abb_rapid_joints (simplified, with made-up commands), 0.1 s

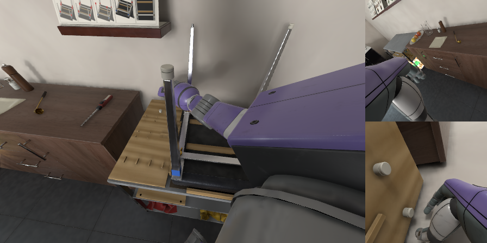R joints 78 35 -21 35 31 -31 -47, 690 -545 52, 22 -63 -74, 95 33 0, 18, tips 15 24 124, 15 70 125, 6 43 74, -10 41 66. L joints 26 125 38 76 117 -90 8, 435 407 591, 0 0 -100, -100 0 0, 96, tips 15 12 123, 21 -106 124, 4 -106 125, -13 -107 122. Torso joints 394. Base. Head -50 45. Camera 150 -62 533, 45 -54 -71, -77 -64 0
T_ROB_R: MoveAbsJ [78.0,35.0,-20.6,35.3,30.8,-30.5,-46.5], v10, fine, tool0;
T_ROB_R: g_MoveTo 18.0;
T_ROB_R: Set_thumb [15.0,23.5,124.2];
T_ROB_R: Set_index [15.4,69.9,125.0];
T_ROB_R: Set_middle [6.2,43.2,74.5];
T_ROB_R: Set_ring [-10.0,40.5,66.2];
T_ROB_L: MoveAbsJ [25.7,124.9,38.5,75.8,116.9,-89.8,8.2], v10, fine, tool0;
T_ROB_L: g_MoveTo 96.0;
T_ROB_L: Set_thumb [15.0,12.0,123.1];
T_ROB_L: Set_index [21.1,-105.7,124.2];
T_ROB_L: Set_middle [4.0,-106.2,125.3];
T_ROB_L: Set_ring [-12.5,-106.9,121.5];
Set_torso [393.9];
Set_base [0.0,0.0,0.0];
Set_head [-49.9,45.1];

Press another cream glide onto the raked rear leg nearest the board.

T_ROB_R: MoveAbsJ [77.2,33.7,-20.8,35.7,28.0,-30.1,-43.8], v80, fine, tool0;
T_ROB_R: g_MoveTo 18.3;
T_ROB_R: Set_thumb [15.0,23.3,124.2];
T_ROB_R: Set_index [15.2,70.1,125.0];
T_ROB_R: Set_middle [6.2,43.7,74.3];
T_ROB_R: Set_ring [-10.0,40.5,66.5];
Set_base [0.0,0.1,0.0];
